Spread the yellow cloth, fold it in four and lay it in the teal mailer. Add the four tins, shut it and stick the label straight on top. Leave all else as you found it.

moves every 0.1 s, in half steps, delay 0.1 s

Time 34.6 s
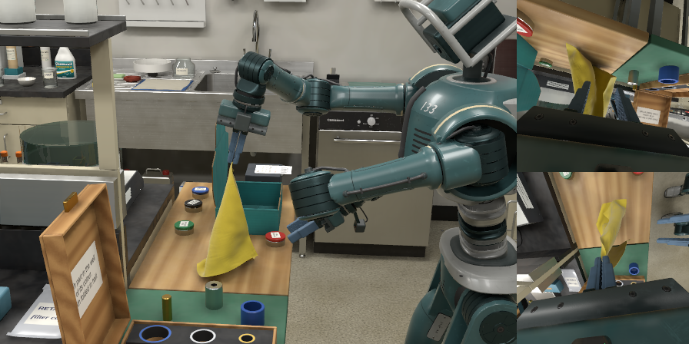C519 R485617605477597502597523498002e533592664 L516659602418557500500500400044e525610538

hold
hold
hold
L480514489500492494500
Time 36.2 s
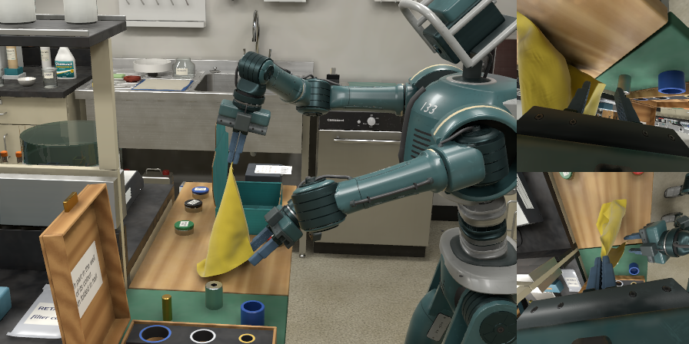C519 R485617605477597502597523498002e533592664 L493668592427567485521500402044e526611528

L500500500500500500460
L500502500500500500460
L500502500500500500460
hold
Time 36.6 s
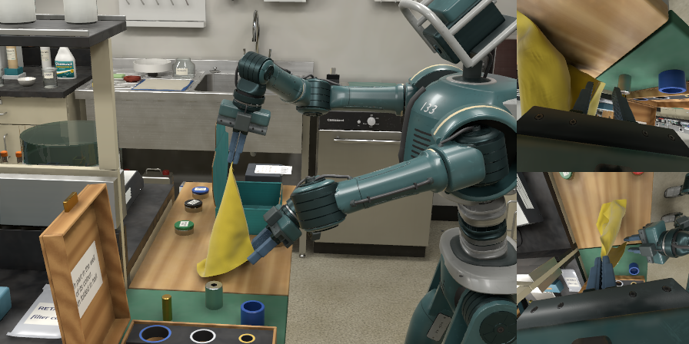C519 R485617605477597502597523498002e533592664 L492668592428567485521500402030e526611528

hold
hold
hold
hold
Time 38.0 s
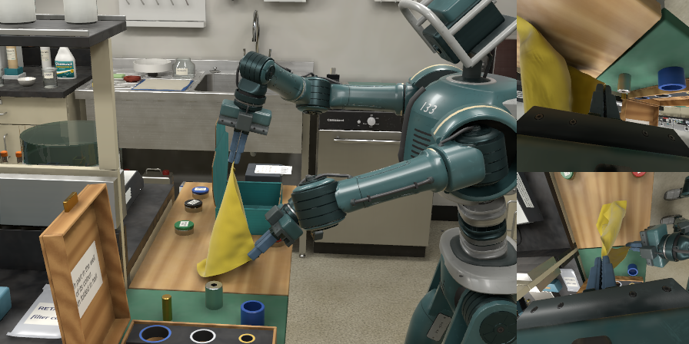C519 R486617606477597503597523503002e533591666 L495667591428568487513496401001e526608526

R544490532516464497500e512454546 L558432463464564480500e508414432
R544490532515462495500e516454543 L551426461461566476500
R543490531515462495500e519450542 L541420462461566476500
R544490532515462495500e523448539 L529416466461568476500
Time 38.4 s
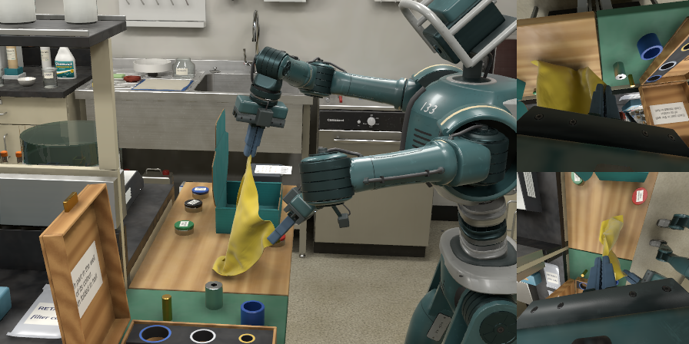C519 R495615613477597508593520531002e536581676 L506652583436577500466472410001e529590511

R544490532516462497500e524454537 L521412468461568476500
R544490532516462497500e523460533 L512410477462568478500
R544490532515460495500e522468531 L501408489462568478500e528442483
R544492532515462495500e519482528 L489408499461568476500
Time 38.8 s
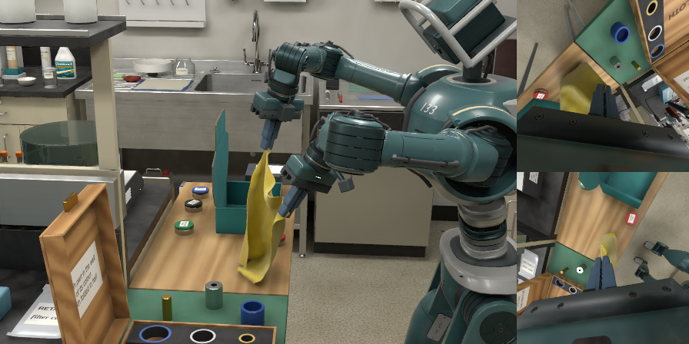C519 R504613620476596513580512559002e541571684 L511633576452588505423461450001e538572499

R546494532516464497500e523476528 L489410504462566478500
R558498526514468498500e527468527 L507430502469556482500
R572506517511476496500e522478524 L532454494477544486500
R575512506506488498500 L550484486486524494500
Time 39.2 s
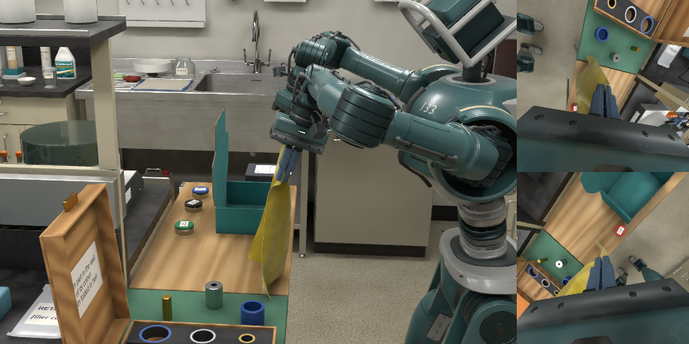C519 R515611627475595517561502579002e546565691 L511614576469595500405469501001e540562502

R565516499502496499500 L556508485495508497500
R537510499 L537512491
R513504500
R500502500
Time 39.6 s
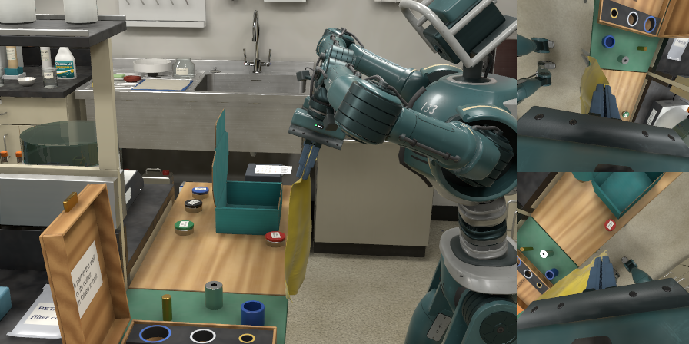C519 R529614628474595518556500583002e548564694 L521613574472596497405472514001e541560500

hold
hold
hold
hold
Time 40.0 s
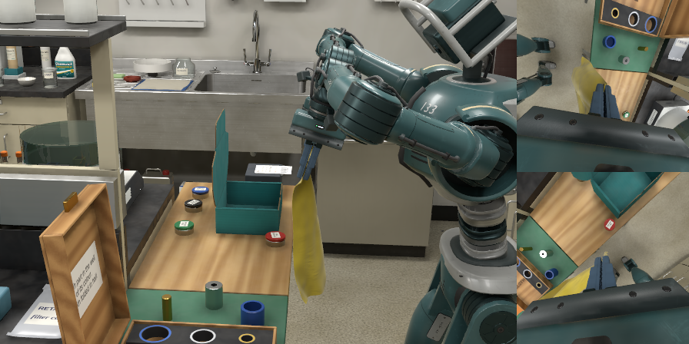C519 R529614628474595518556500583002e548564694 L521613574472596497405473514001e541560500

hold
hold
hold
hold
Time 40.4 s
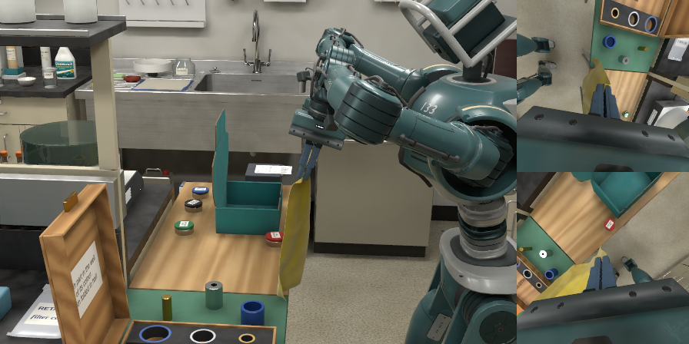C519 R529614628474595518556500583002e548564694 L521613574472596497405473514001e541560500

hold
hold
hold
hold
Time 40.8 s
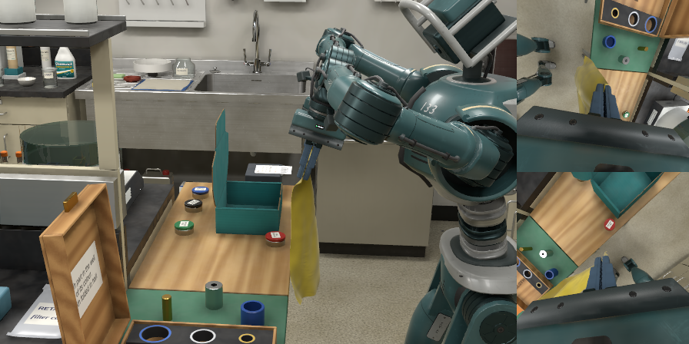C519 R529614628474595518556500583002e548564694 L521613574472596497405473514001e541560500

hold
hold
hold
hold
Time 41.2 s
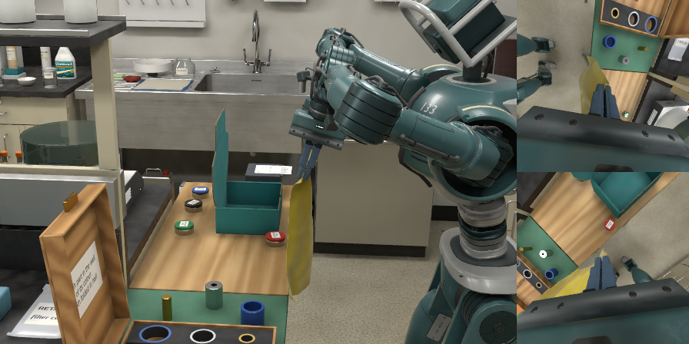C519 R529614628474595518556500583002e548564694 L521613574472596497405473514001e541560500

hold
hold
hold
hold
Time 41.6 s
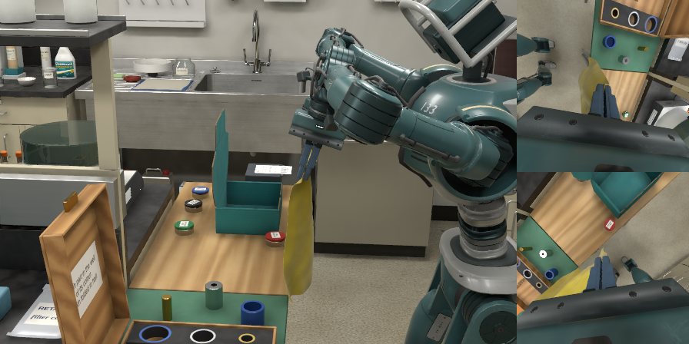C519 R529614628474595518556500583002e548564694 L521613574472596497405473514001e541560500

R500506500 L500506500
R496536501499500496500 L496538501503502497500
R492572502500500494500 L494574500508502493500
R488594502500500492500 L489596499512504492500
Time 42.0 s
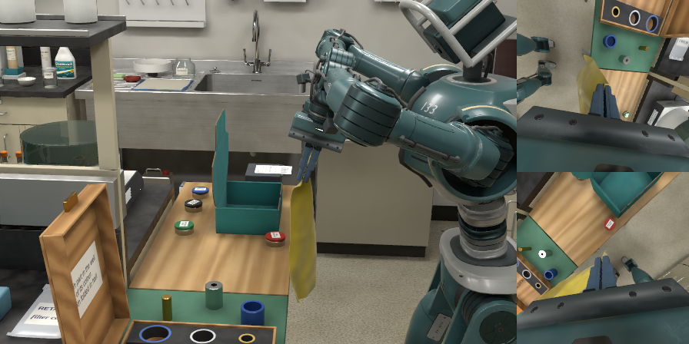C519 R528617628475595517556499583002e548566694 L521617574473596498405473514001e541562500

R484600501498500492500 L485602500512504492500e493556483
R470598505498500494500 L472598505508502491500
R454592508498500494500e491546497 L456590507506502494500
R438582509498500494500 L440582508505502494500
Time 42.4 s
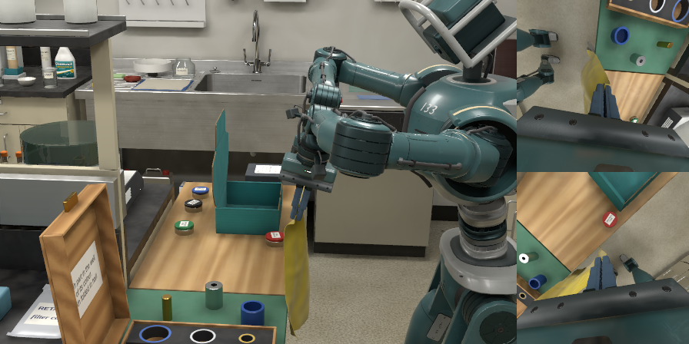C519 R524639629481597517556497583002e544578694 L517639574479598506403478514001e538575497

R426572511499502496500 L428574510
R420568512498512501500 L420568512e475532533
R416566514498524507500 L418564513e476528537
R414560512496546514500 L416560514501500504500
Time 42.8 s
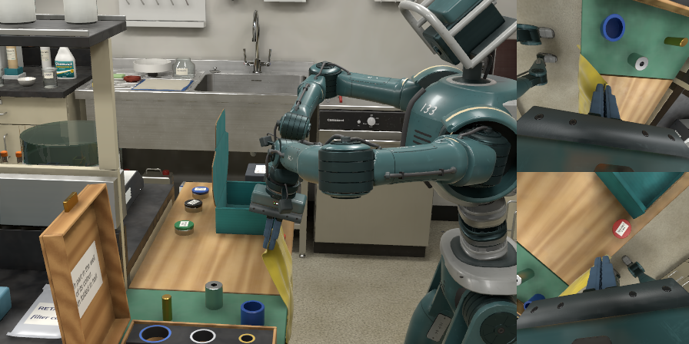C519 R509656631485597517560496580002e542587692 L501656576482598508403481514001e533585502

R414554512494564521500 L416554514500500508500
R412548513491572526500 L414548512502500512500
R410546513492570528500e485536459 L412546513502500514500
R406544513493554525500e486530454 L406542515503500516500
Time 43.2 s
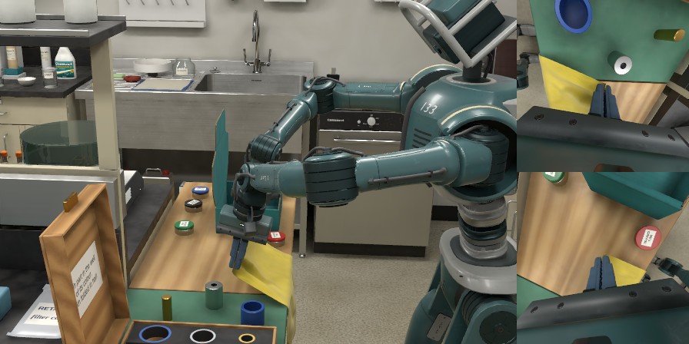C519 R490669634479596521587509548002e539596685 L483669579477597508404476514001e529592511

R400540515497536524500e485532446 L400540516503500518500
R396534516499518523500e487532445 L397534518504500520500
R397530513501506523500e490530442 L398530517504500520500
R410526513502502520500e492528442 L411524515504500520500
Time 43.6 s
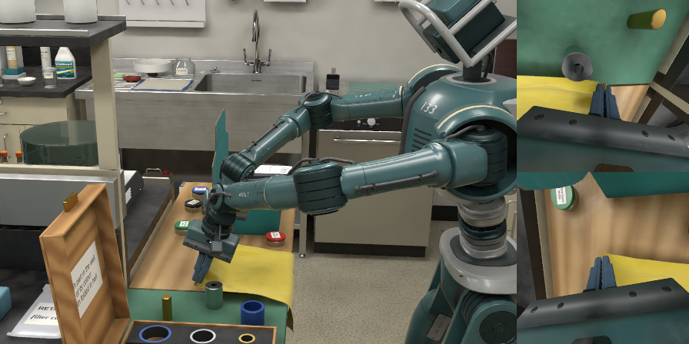C519 R468679637469592526594526521002e536604674 L461678581466593510407465513001e526601522

R424522511502500518500 L424520513502500518500
R435520508502500518500 L437518511502500518500
R443516505501500516529 L445516511503500518528
R465508502501500510500 L466508506
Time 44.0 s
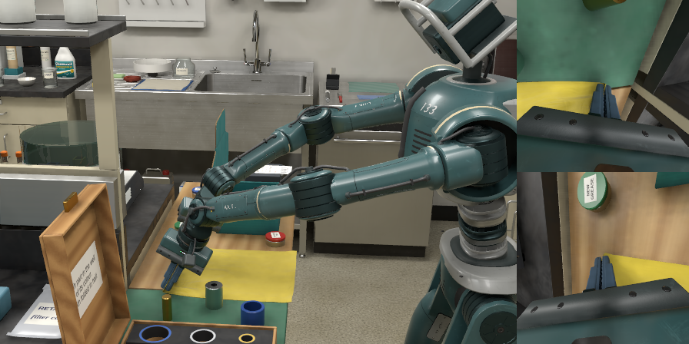C519 R451685640457586527590538521002e535610661 L445684584454588512413453513001e525608534

L489500504501498504500
hold
hold
hold
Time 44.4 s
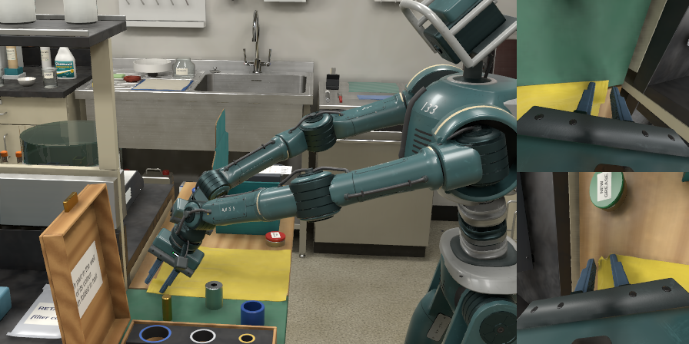C519 R446684640453584528588542522030e535612656 L439683585449585512416447512028e525610538

hold
R499504498 L502506499
R496496499 L498500501
R497480499 L500482500
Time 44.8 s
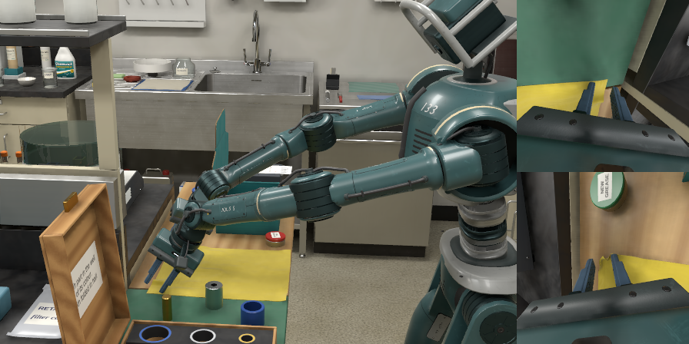C519 R446684640453584528588542522031e535612656 L439683585449585512416448512029e525610538

R505462496 L506464500e494468481
R527448494 L529448497
R553448494497502499520 L553448496499500498520
R568470491491506484500e501464556 L571470493497498482500
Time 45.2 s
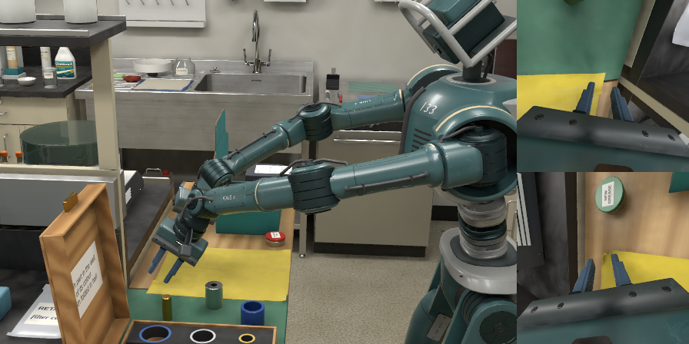C519 R450676639453584528588542521031e534607663 L444675584450585512415448512029e524604533

R579496486484512467500 L583498491492496463500
R587510483479516458500 L591510488490494453500
R593512482478518457500 L596510487488494449500
R591510482478518457500 L595508489491494450500e497496505
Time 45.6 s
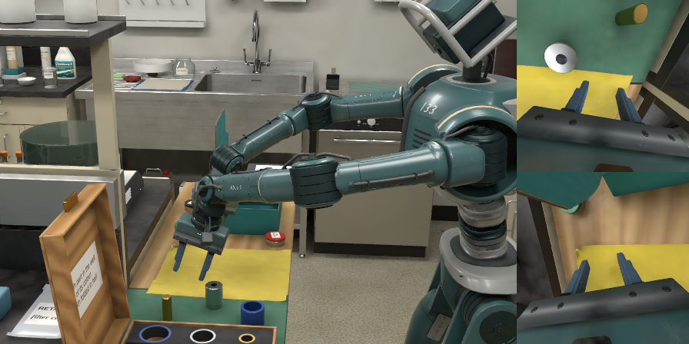C519 R468675637477595520597522508051e535603673 L462674582474596505404473511049e525599526

R581508483480516462500 L585508490493496456500e496500508
R547504490488508476500 L551504495494498473500e501500504
L518500498
R501500497
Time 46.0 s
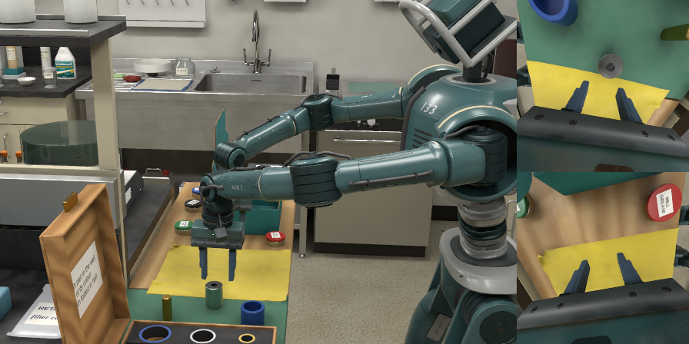C519 R481676634500599511600500498051e537605677 L476676580499600500400499509049e524599526

hold
R503504501 L501504502
R504518507500502500500 L504518505
R504534513 L505532511499498498500
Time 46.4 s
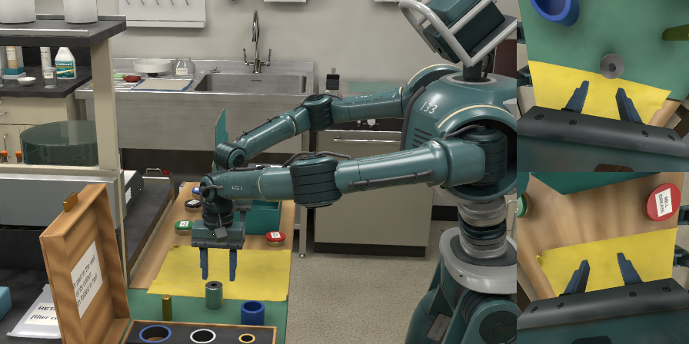C519 R482677634500599510600500498051e537605677 L476676581499600500400499509049e524599527

R504542513 L506540513
R505542511 L505540511
R504536507e502512499 L504534505502500499500
R501528504 L503528501
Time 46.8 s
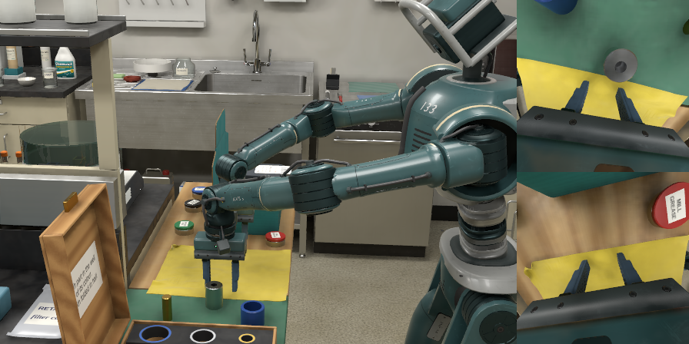C519 R483686637501599510600500498051e538609678 L478685583500600500400500508049e525604530

R500514500 L500514500500500500500
hold
L500508500
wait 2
R500506500
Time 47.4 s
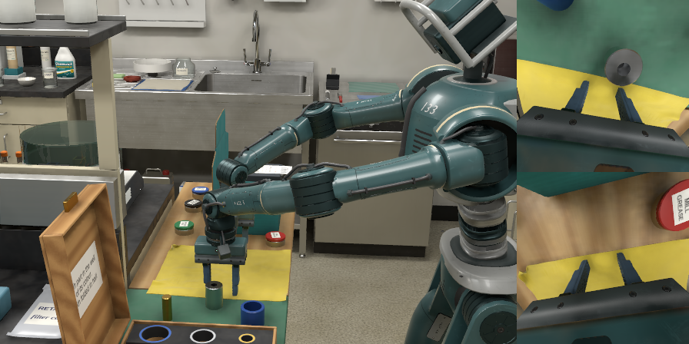C519 R483688637500599510600500498051e538610677 L478687583500600500400500508049e525606531

R500508500
L500506500
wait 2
R500508500500500500490 L500508500500500500490
L499508498500500500490
R497508499500500500490 L501506497501502497490
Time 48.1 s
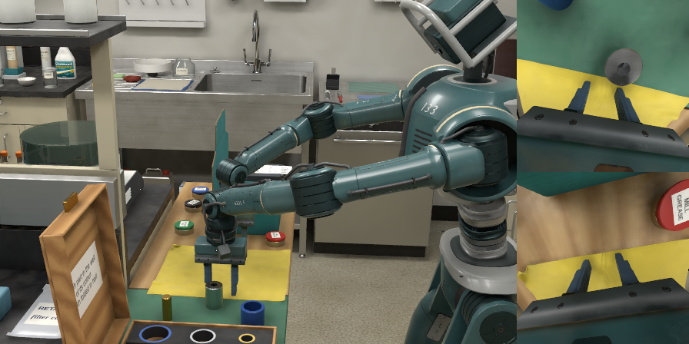C519 R483688637501599510600499498041e538610677 L478687583499600500400499508040e525606531

R498508501 L501508497501500497490
R501508502501500502490 L502508499499500498490
L502508499499500498490
R498508501500500500490 L501508497499500498490
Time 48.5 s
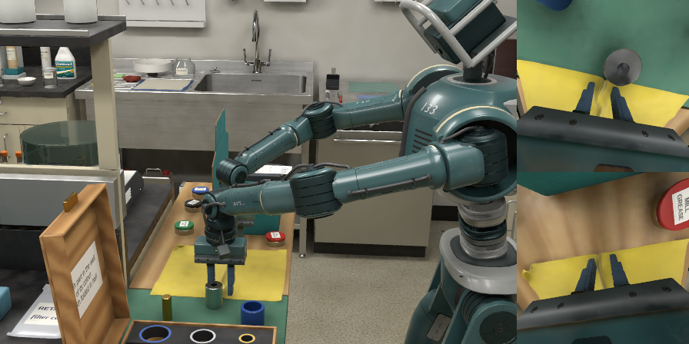C519 R483688637500600510600500498025e538610677 L478687583500600500400500509025e525606531

L501508497499500498493
R499508503502500499492 L502508499499500498490
R501508502 L504508499499500498492
R500508500 L503508497499500498494
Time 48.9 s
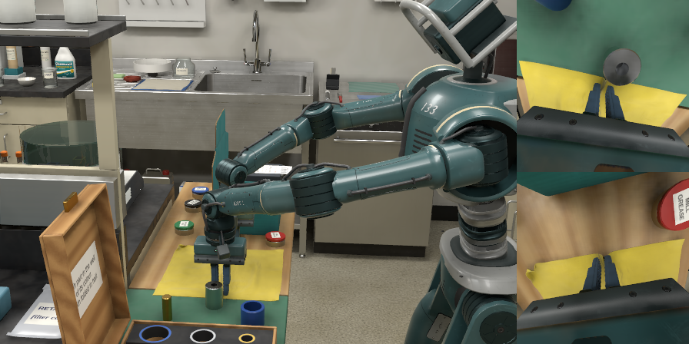C519 R483688637501599510600499498008e538610677 L477687583500600500400500509007e525606531

R500508500500500500495 L501510497
R501508502
R501508502 L501508497
hold
R501510502
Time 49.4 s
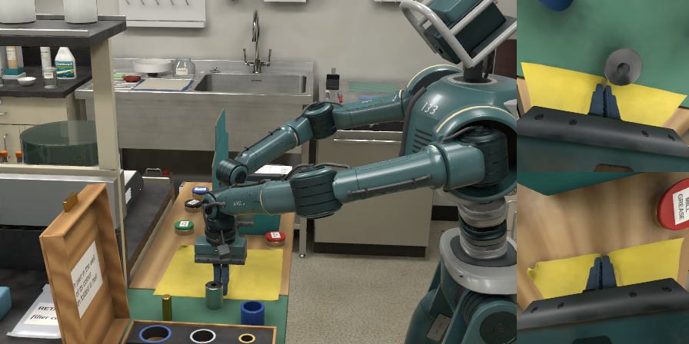C519 R483688637500599510600500498003e538610677 L478687583500600500400500509002e525606531

L500508500
hold
hold
R522486504502498499500 L516486499500502500500
R543464503501494497500 L534462500502506499500
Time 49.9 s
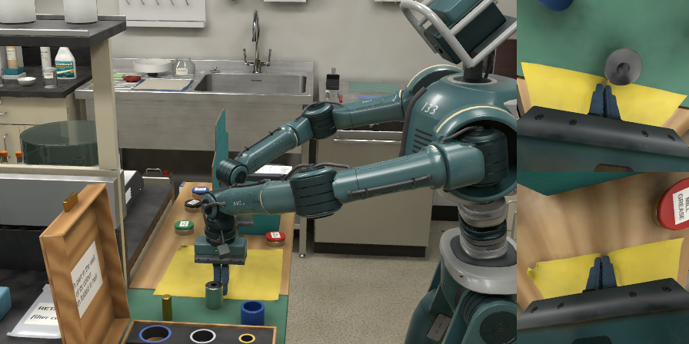C519 R483688637500599510600500498003e538610677 L478687583500600500400500509002e525606531

R552444500499492498500 L542442500501506502500
R556436497500490500500 L547436498501506502500
R553436496503488501500e513462540 L548436493501504504500e507454456
R550436493503488503500e510458532 L548436491502502506500
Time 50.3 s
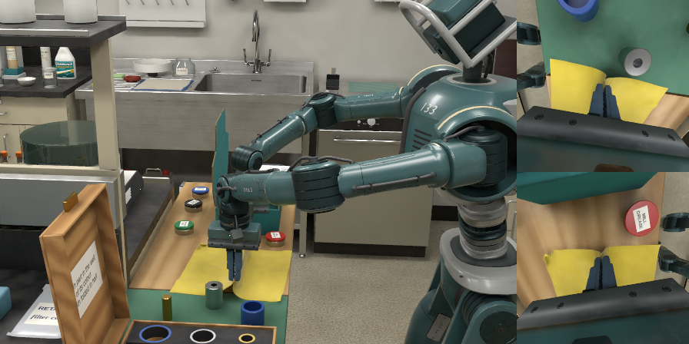C519 R494677637500599510600500504003e541605688 L486676583499600500401499513002e525599522

R551436490502486506500 L547436490500500506500
R553436490502486506500 L549436489500500508500
R553438490502486508500 L553438488501500510500
R557446487502488508500 L557444487501500510500
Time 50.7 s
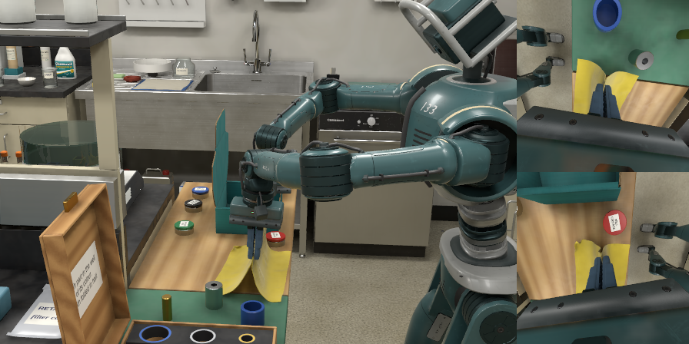C519 R505663635494599512599504514003e544597695 L497661581493600501401493514002e528589512

R562454485503492510500 L560454485501500510500e518468465
R565466486504496511500 L565466486501500510500e518472469
R559500488503500510500 L558498486500500508500
R545536490 L546534488502500506500
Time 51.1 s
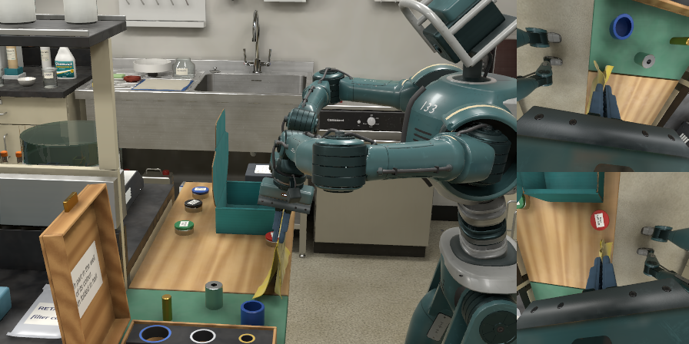C519 R519652632485598513597512521003e546592698 L511651578484599503402484514002e532582504

R517562495 L517562495500500500500
R490574501499500496500e498532492 L490576503498500494500
R468576506500498492500 L470576505498500492500e486536521
R454568508500500492500e496514493 L458568507500500492500e487530525
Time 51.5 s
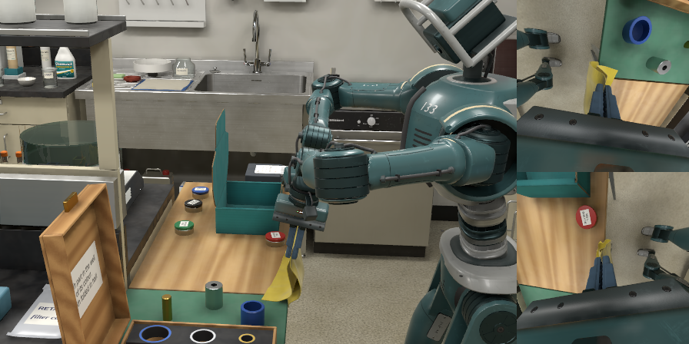C519 R523664631485598513597512520003e545597697 L515663577483599502402483514002e532589504

R444556509498504492500e496528487 L446558508500500492500
R436548510498506492500e495534483 L436548510500500492500
R430538511498510494500e491524478 L430538509500500492500
R424528513497512497500e487514473 L426530511500500492500
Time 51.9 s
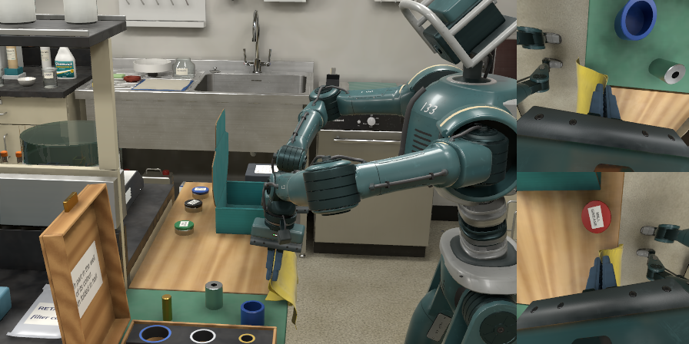C519 R512677633492599513598506517003e544603694 L504676579490599502401490514002e529595510

R423524514496514495500 L424524511498502492500
R422522512498516494500 L424522511498500494500
R434520510499512496500 L434520510499500496500
R446516508499508498500 L446516508499500496500
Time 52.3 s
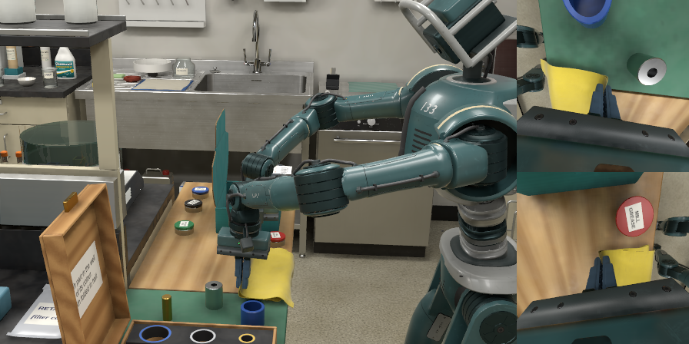C519 R495683635498599511600501507003e541607686 L487682581496600501401496514002e526601521

R452514509499504496500 L454514508501500496500
R460514506499502496528 L460514506501500496528
R476510505499500498500 L475510501
hold
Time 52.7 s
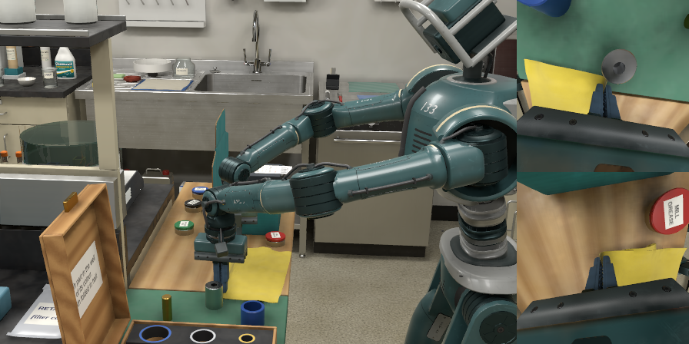C519 R484687637502599511600498503008e538610678 L477685583500600501401500514005e525605530

hold
hold
L498500501
L498498501
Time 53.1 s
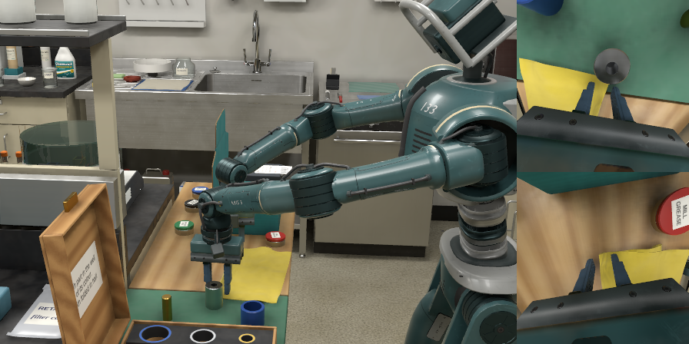C519 R483687637502599510600498503031e538610677 L476686583500600501401500514030e525606531

R497492499 L496492501
R494482500 L496482501
R496462499 L496464501
R501450497502496499520e497468511 L498450501498504501519e498466492
